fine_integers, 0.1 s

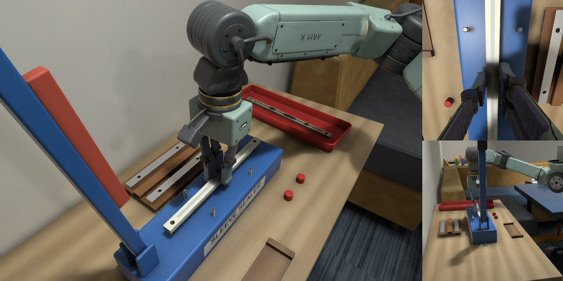R 652 171 98, 0 0 -100, 98 18 0, 15. Base. Camera 394 417 461, 58 -51 -63, -67 -74 -2
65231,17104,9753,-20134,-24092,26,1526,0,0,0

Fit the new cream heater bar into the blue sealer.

65139,17174,9206,-20125,-24099,-3,838,1,3,1
